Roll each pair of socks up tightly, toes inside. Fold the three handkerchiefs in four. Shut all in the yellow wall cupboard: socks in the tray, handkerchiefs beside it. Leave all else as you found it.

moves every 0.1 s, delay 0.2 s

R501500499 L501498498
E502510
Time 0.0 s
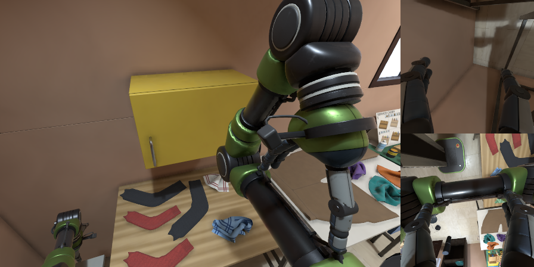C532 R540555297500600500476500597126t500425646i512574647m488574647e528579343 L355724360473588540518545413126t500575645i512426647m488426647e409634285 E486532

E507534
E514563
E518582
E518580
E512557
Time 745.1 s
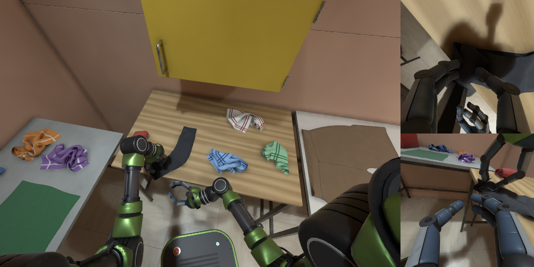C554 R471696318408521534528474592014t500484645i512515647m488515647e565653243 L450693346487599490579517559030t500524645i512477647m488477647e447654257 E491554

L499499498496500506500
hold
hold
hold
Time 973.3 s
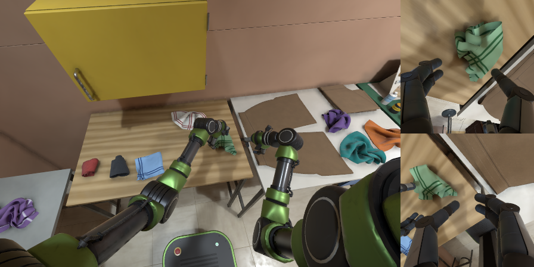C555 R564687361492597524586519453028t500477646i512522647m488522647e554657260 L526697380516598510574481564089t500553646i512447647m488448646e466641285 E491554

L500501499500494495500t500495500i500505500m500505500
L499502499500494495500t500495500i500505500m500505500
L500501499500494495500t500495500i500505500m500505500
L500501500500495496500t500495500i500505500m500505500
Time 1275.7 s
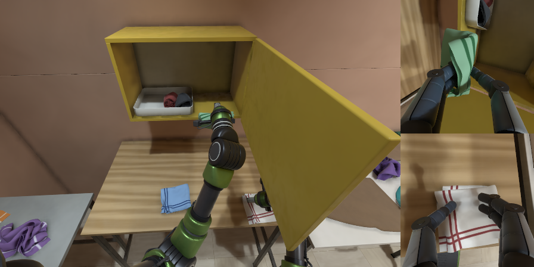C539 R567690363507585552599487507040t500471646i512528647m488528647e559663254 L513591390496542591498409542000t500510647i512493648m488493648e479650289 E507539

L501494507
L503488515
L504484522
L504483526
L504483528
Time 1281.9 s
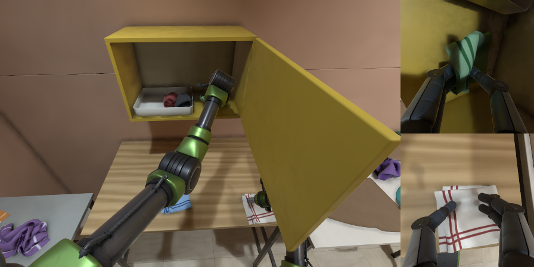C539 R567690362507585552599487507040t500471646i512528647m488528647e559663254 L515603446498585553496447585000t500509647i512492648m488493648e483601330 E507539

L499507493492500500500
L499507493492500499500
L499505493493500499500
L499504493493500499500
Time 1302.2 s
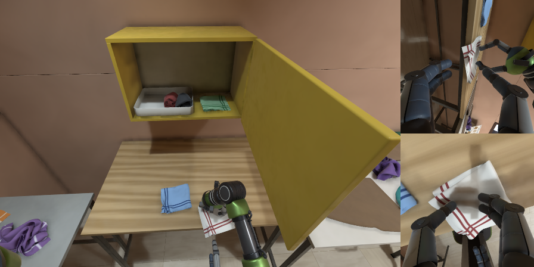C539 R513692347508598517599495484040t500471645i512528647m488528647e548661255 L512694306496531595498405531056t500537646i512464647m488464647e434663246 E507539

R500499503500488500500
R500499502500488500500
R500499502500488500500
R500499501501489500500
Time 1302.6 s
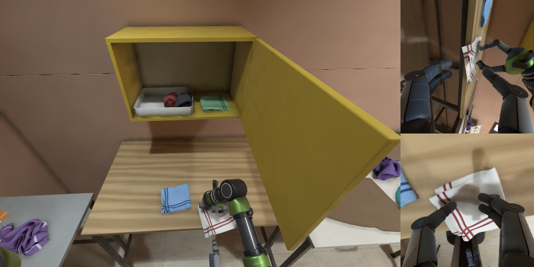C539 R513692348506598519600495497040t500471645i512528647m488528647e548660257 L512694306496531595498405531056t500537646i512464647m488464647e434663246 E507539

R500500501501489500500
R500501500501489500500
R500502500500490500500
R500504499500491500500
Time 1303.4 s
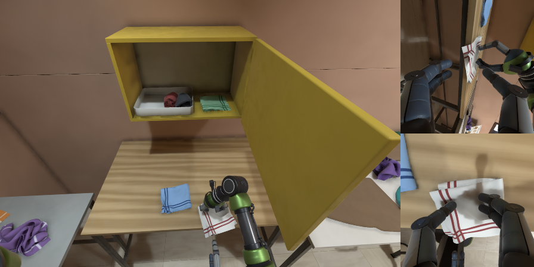C539 R513693349501598521598495521040t500471645i512528647m488528647e548660260 L512695306496531595498405531056t500537646i512464647m488464647e434663246 E507539

hold
hold
R500502499
R500504499
R500504499
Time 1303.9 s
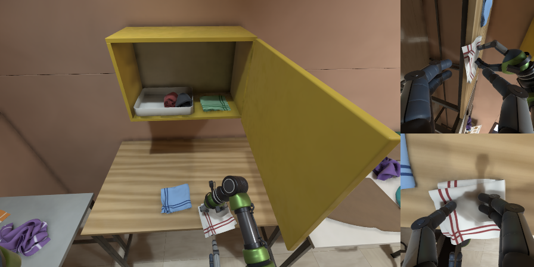C539 R513694349500598520597495524040t500471645i512528647m488528647e548660260 L512694306496531595498405531056t500537646i512464647m488464647e434663246 E507539

R500503499
R500503499t500499500m500499500
hold
R500502498500501500500
R500502497500502500500
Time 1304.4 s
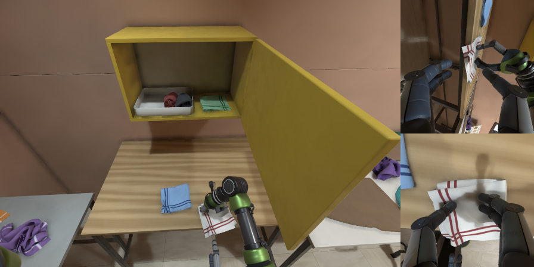C539 R513695349500598521597495524039t500472645i512528647m488528647e548660260 L512695307496531595498405531056t500537646i512464647m488464647e434663246 E507539

R499501496500503500500
R499502495500503500500
R499502494500504500500
R499502494500505500500
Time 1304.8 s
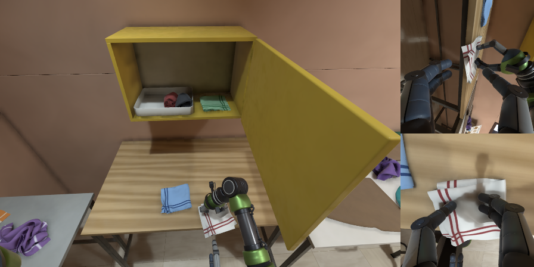C539 R513695348500598521597495522039t500472645i512528647m488528647e548660259 L512695307496531595498405531056t500537646i512464647m488464647e434663246 E507539

R499501493500505500500
R499502493500505500500
R499502493500505500500t500498501
R499502493500506500500
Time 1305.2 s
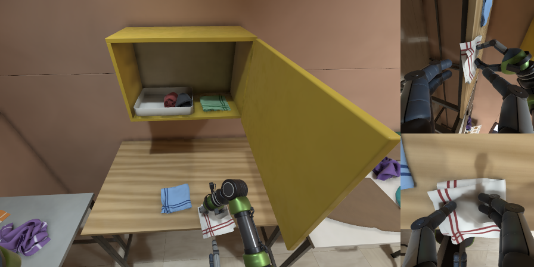C539 R512695347501598521598495518039t500472645i512528647m488528647e548660257 L512695307496531595498405531056t500537646i512464647m488464647e434663246 E507539

R499502492499506500500
R499502492499506500500
R499502492499505499500
R499502493500505499500
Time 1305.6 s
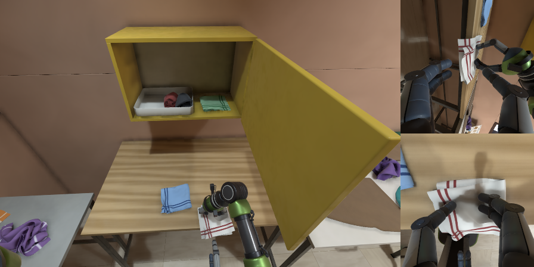C539 R512695345502598521599495511040t500471646i512528647m488528646e548661255 L512695307496531595498405531056t500537646i512464647m488464647e434663246 E507539

R499502493500505499500
R499502494500504500500
R499502494500504500500
hold
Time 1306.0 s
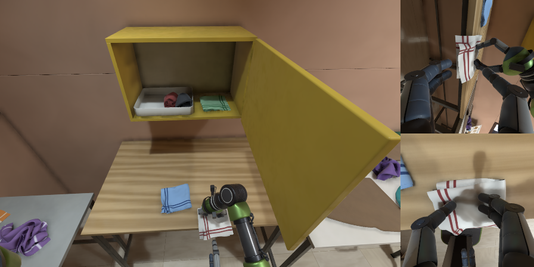C539 R512695343504598520600495506040t500471646i512528647m488527647e549661253 L512695307496531595498405531056t500537646i512464647m488464647e434663246 E507539

hold
Rt500499500
R500502498
hold
hold
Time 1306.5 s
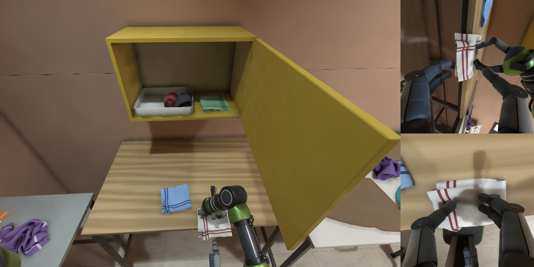C539 R511695343504598520600495503040t500471645i512528647m488527647e549662251 L512695307496531595498405531056t500537646i512464647m488464647e434663246 E507539

hold
L501503506501500500500t500503500i500497500m500497500
L502506513t500504500i500496500m500496500
Rm500501501 L502509520502500501500t500506500i500494500m500494500
L503510521502501500500t500503500i500497500m500496500
L503510522502501500500t500506500i500494500m500493500
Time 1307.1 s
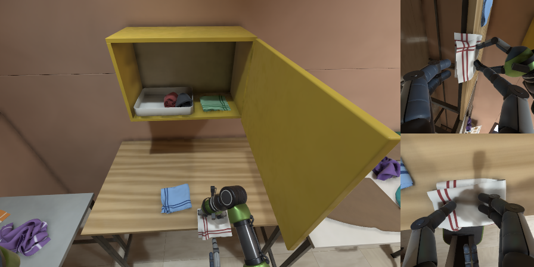C539 R512695343504598520600495503040t500471645i512528647m488527647e549662251 L512696309496530595498405530062t500540646i512461647m488461647e434663246 E507539

L503510521502501500500t500505500i500495500m500495500
Rm500501500 L502511519503500500500
L501512516503500500500t500504500i500496500m500497500
L500513514503500500500m500497500
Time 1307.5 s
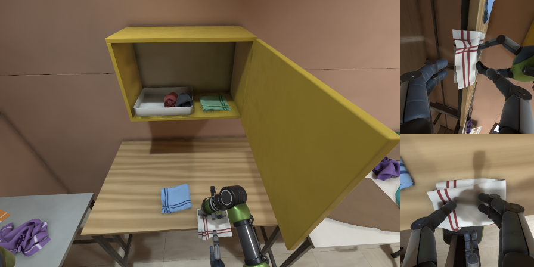C539 R511695343504598520600495503040t500471645i512528647m488528647e549662251 L513699317496528596499404528074t500546646i512455647m488455647e438664246 E507539

L499512513503500501500
L499508512503500500500
Rt500500501 L499504512503500500500
L499501511503500500500
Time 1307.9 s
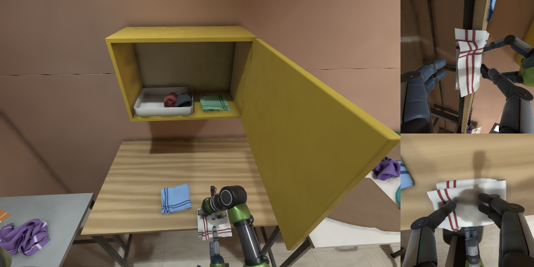C539 R511695342504598520600495503040t500471645i512528647m488528647e549662251 L513703322496524597499403524079t500549646i512453647m488452647e442664246 E507539

L499499511
L500498511502500500500
Rt500499500 L500497512
L500497513t500496500i500502500m500502500
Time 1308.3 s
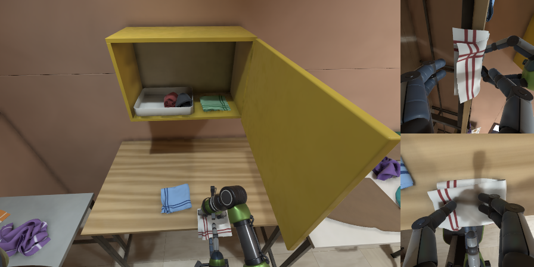C539 R511695342504598520600495503039t500471646i512528647m488528647e549662251 L512704326496521598499402521080t500549646i512453647m488452647e444664247 E507539

L499497513t500497500i500503500m500503500
L499496509t500498500i500502500m500502500
Rt500499500 L499494504t500494500i500505500m500505500
L500492500t500495500
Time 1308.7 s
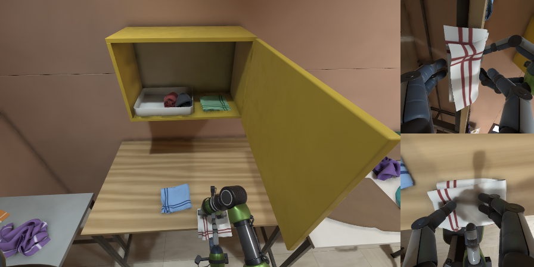C539 R511695342504598520600495503040t500471646i512528647m488528647e549662251 L512703330496521598499402521075t500546646i512454647m488454647e445664247 E507539

L500492498t500495500i500505500m500505500
L500492498t500496500i500505500m500505500
L500492498i500502500m500502500
Lt500493499i500505499m500505499
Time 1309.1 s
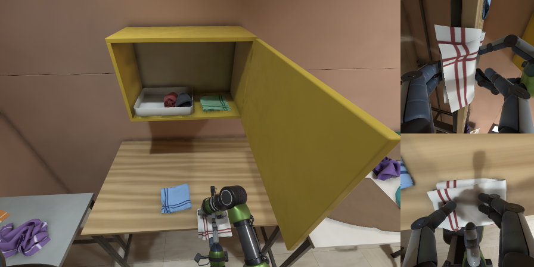C539 R511695342504598520600495503040t500471646i512528647m488528647e549662251 L512701331496521598499402521066t500541646i512459647m488458647e445664247 E507539

Lt500498500i500502500m500502500
Lt500501500i500501500
hold
hold
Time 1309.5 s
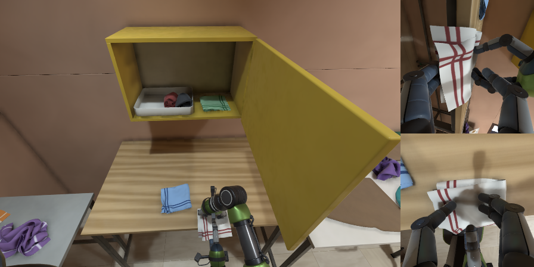C539 R511695342504598520600495503040t500471645i512528647m488528647e549662251 L512699330496521598499402521057t500537645i512463646m488462646e444664246 E507539

hold
L500499497
L500498495
L500498493t500496500i500503500m500503500
L500498493t500497500
L500498494i500502500
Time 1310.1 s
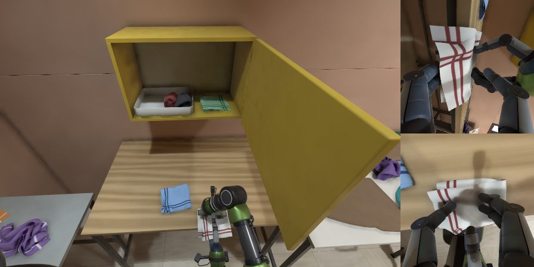C539 R511695342504598520600495503040t500471645i512528647m488528647e549662251 L512699330496521598499402521060t500539645i512462647m488462647e443664246 E507539

L500497495499500500500t500494499i500505499m500505499
L500497496t500499500i500501500m500501500
L500497497498500500500t500496500i500504500m500503500
L500497498m500503500
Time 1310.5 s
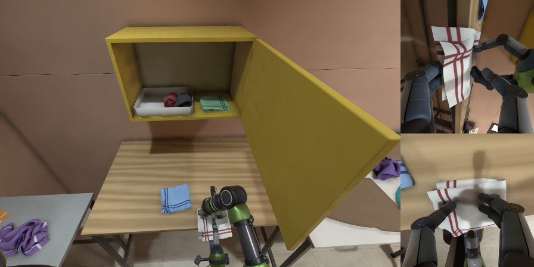C539 R511695342504598520600495503040t500471645i512528647m488528647e549662251 L512698328496521598499402521053t500535645i512465647m488465647e442664246 E507539

L500497498498500500500t500495500i500505500m500505500
L500497498498500500500t500495500i500505500m500505500
L500497499498500500500t500495500i500505500m500505500
L500497499498500500500t500495500i500505500m500505500
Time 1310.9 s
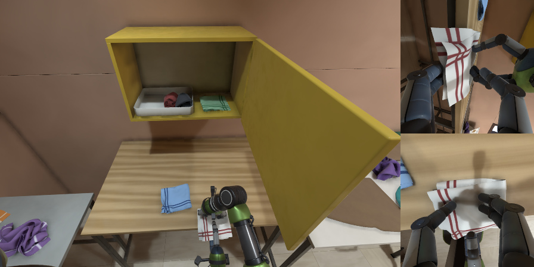C539 R511695342504598520600495503040t500471645i512528647m488528647e549662251 L513698327496523597499403523045t500531645i512469646m488469647e441664246 E507539

L500497499498500500500t500495500i500505500m500505500
L500497498498500500500t500495500i500505500m500505500
L500498498498500500500t500495500i500505500m500505500
L500499498498500500500t500496500i500505500m500505500
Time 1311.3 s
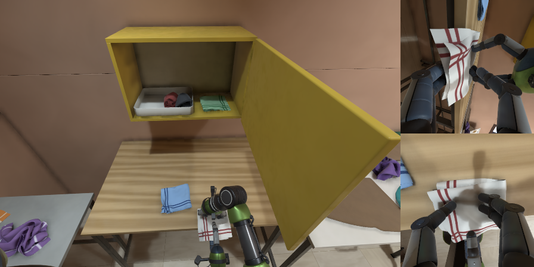C539 R511695342504598520600495503040t500471645i512528647m488528647e549662251 L513697327496525597499403525033t500525645i512475646m488475647e440664245 E507539

L500500498498500500500t500495500i500505500m500505500
L500500498498500500500t500496500i500505500m500505500
L500500498498500500500t500499500i500501500m500501500
L500500498498500500500t500495499i500504499m500504499
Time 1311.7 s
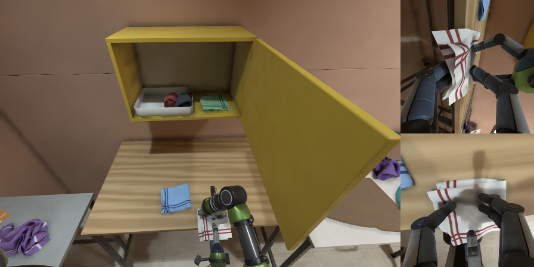C539 R511695342504598520600495503040t500471645i512528647m488528647e549662251 L513696327496528596499404528022t500520645i512480646m488480647e439664245 E507539

L500501497498500500500t500499500i500501500m500501500
Lt500496499i500503499m500503499
Lt500499501i500502501m500502501
Lt500499500i500501500m500501500
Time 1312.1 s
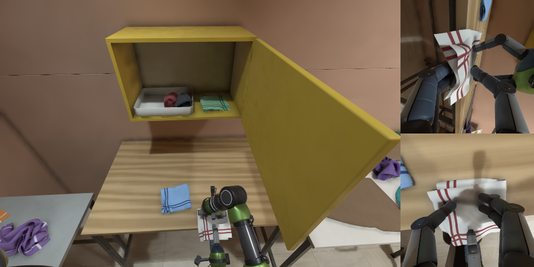C539 R511695342504598520600495503040t500471645i512528647m488528647e549662251 L513697326496530595499405530015t500516645i512484646m488484646e439664245 E507539

Lt500495498i500504499m500504499
Lt500495500i500505500m500505500
Lt500497501
Lt500498502i500503501m500503501
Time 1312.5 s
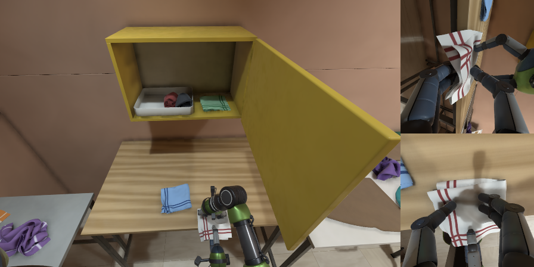C539 R511695342504598520600495503040t500471645i512528647m488528647e549662251 L513697326496531595499405531009t500512644i512486646m488487646e439664245 E507539

Lt500496500i500505500m500505500
Lt500495500i500505500m500505500
Lt500494500i500506500m500505500
Li500506500m500506500
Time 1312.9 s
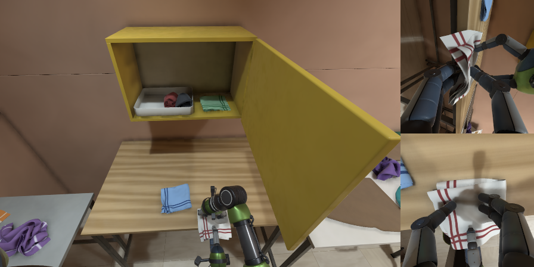C539 R511695342504598520600495503040t500471645i512528647m488528647e549662251 L513697326496531595499405531001t500509646i512491647m488491647e439664245 E507539

Lt500498499i500507499m500507499
Li500508498m500509498
Lt500490496i500507497m500507497
Lt500485494i500509495m500509495
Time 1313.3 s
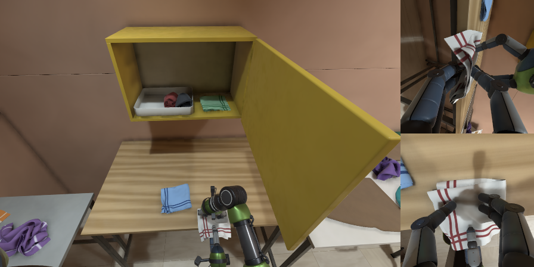C539 R511695342504598520600495503040t500471645i512528647m488528647e549662251 L513697326496531595499405531000t500510648i512493648m488492649e439664245 E507539

Lt500482492i500511494m500511494
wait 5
R501495498
R502489499
R503486500502500499500
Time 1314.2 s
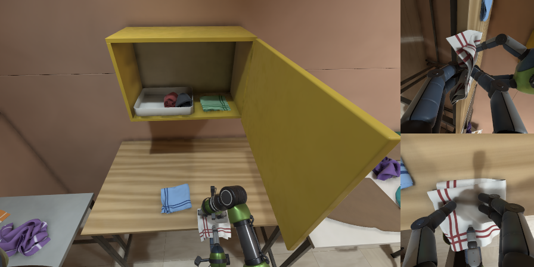C539 R511695342504598520600495503040t500471645i512528647m488528647e549662251 L513697326496531595499405531000t500509647i512493648m488492648e439664245 E507539

R505487501504500499500
R507491502506500498500m500499500
R510493503508499498500t500501500
R513495505509499498500
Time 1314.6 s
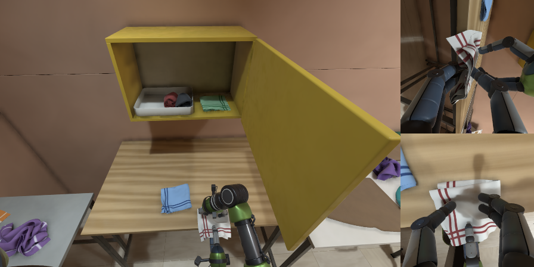C539 R513691342505597523600494503041t500471646i512528647m488528647e549662251 L513697326496531595499405531000t500509647i512493648m488492648e439664245 E507539

R516496506510499498500
R519498506510499498500
R520498506511499498500
R521499505510499498500
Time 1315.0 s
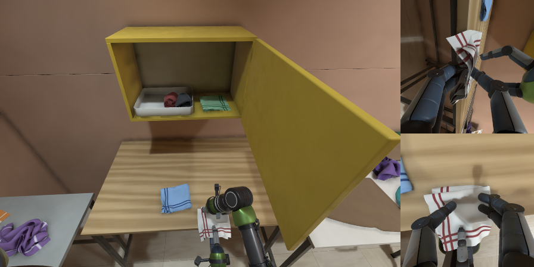C539 R517690345507594532600492503039t500471646i512528647m488527647e550662248 L513697326496531595499405531000t500509647i512493648m488492648e439664245 E507539

R522499505510499498500
R524500505509498498500
R527501504509498498500
R528500504509498499500
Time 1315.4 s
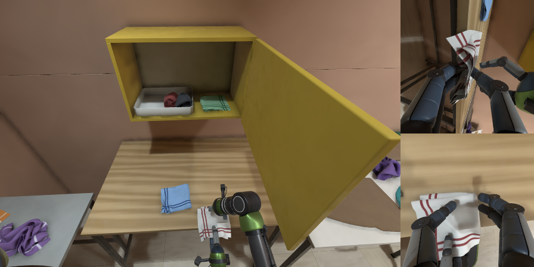C539 R524689347508590543599489503039t500471646i512528647m488527647e552663244 L513697326496531595499405531000t500509647i512493648m488492648e439664245 E507539

R529501503509499499500
R529500504508499499500
R528501503507499499500
R527500503506499499500
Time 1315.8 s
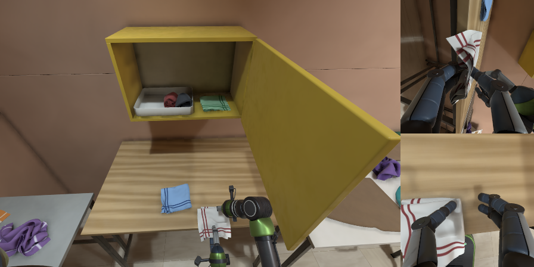C539 R533690349508585552599488504039t500471646i512528647m488527647e553664239 L513697326496531595499405531000t500509647i512493648m488492648e439664245 E507539

R526500503 L500498500
R525500503503499499500 L500492502499500500500
R525501503502499499500 L499484505498500500500
R523501502502499499500 L499477507
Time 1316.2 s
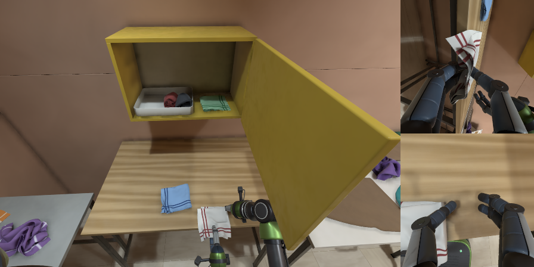C539 R542690350508582557599487505039t500471646i512528647m488527647e554664236 L513697326496531595499405531000t500509647i512493648m488492648e439664245 E507539

R522501502502500499500 L499474508498500500500
R521500501502500500500 L499473509498500500500
R519500501502500500500 L499472510498500500500
R513499501 L499472512
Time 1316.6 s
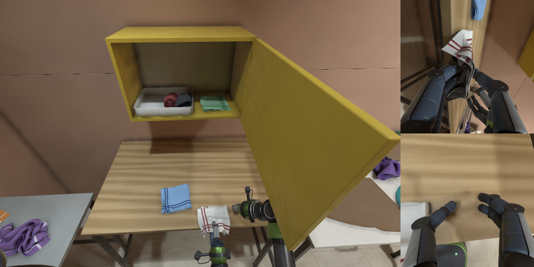C539 R550690351508580559599486505039t500471646i512528647m488527647e554664236 L513690328496533594499406533000t500509647i512493648m488492648e437664244 E507539

L499471513499500499500
L499470514499500499500
L499469515498500499500
L499469516
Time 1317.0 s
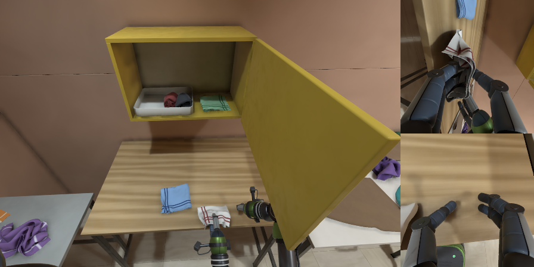C539 R554690352508579560599486505039t500471646i512528647m488527647e554664236 L512681333496535594499406535000t500509647i512493648m488492648e435663243 E507539

L499471516499500500500
L499479511
L499488506
hold
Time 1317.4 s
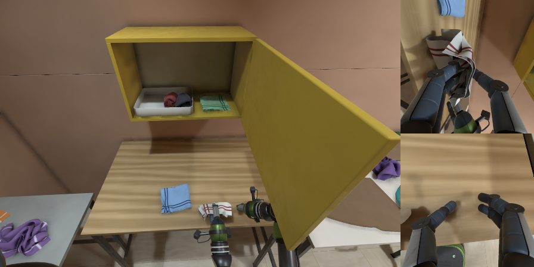C539 R554690352508579560599486505039t500471646i512528647m488527647e555664237 L512671338496537593498407537000t500509647i512493648m488492648e436664243 E507539

hold
hold
hold
hold
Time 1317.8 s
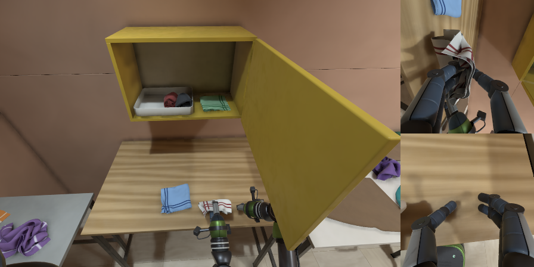C539 R554690352508580560599486505039t500471646i512528647m488527647e555664236 L512669339496537593498407537000t500509647i512493648m488492648e437664243 E507539

hold
hold
hold
hold
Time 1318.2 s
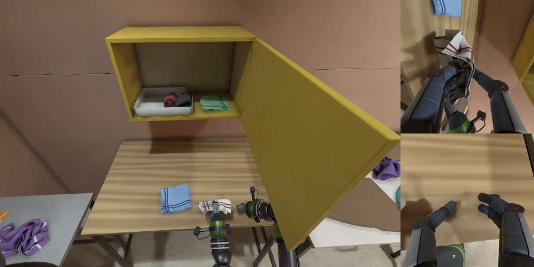C539 R554690352508580560599486505039t500471646i512528647m488527647e555664236 L512669339496537593498407537000t500509647i512493648m488492648e437664243 E507539

L500490506499500500500
L500481513498500500500
L500473520
L500471522498500500500
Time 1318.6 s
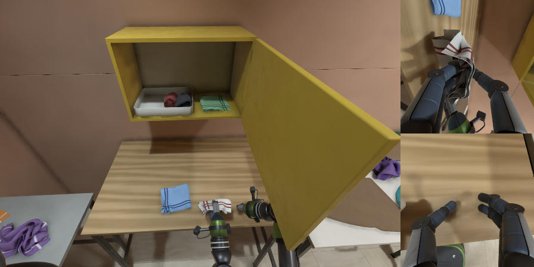C539 R554690352508580560599486505039t500471646i512528647m488527647e555664237 L512668340496538593499407538000t500509647i512493648m488492648e437664243 E507539

L500469524
L500469524498500500500
L500469524
L500469523498500500500
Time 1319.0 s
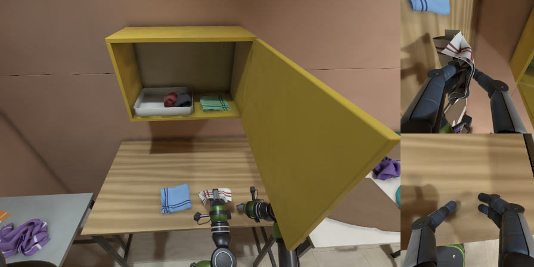C539 R554690352508580560599486505039t500471646i512528647m488527647e555664236 L512659348496540592499408540000t500509647i512493648m488492648e441664244 E507539

L500468522
L500467521
L500466520
L500466519
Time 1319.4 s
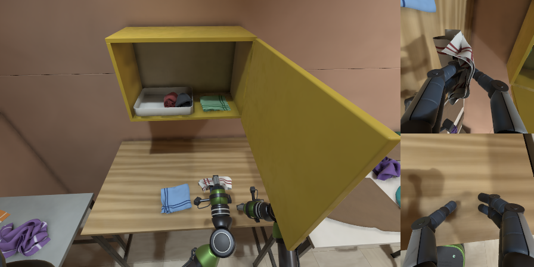C539 R554690352508580560599486505039t500471646i512528647m488527647e554664236 L512649356496542591499409542000t500509647i512493648m488492648e447664248 E507539

L500465519
L500465518
L500465518
L500465517
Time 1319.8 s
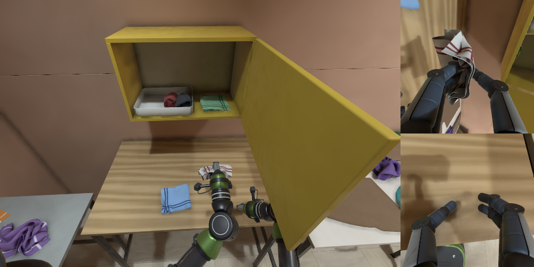C539 R560689350508580560599486505039t500471646i512528647m488527647e559662234 L518636360496542591499409542000t500509647i512493648m488492648e458662251 E507539

L500465517
L500465516
L500465515
L500465515
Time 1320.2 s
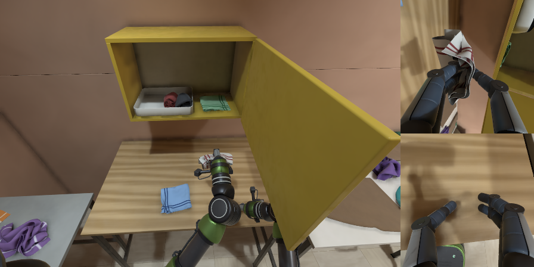C539 R560689349508580560599486505039t500471646i512528647m488527647e559662234 L518625366496542591499409542000t500509647i512493648m488492648e464660257 E507539

L500466515
L501467514
L501468513
L500468513
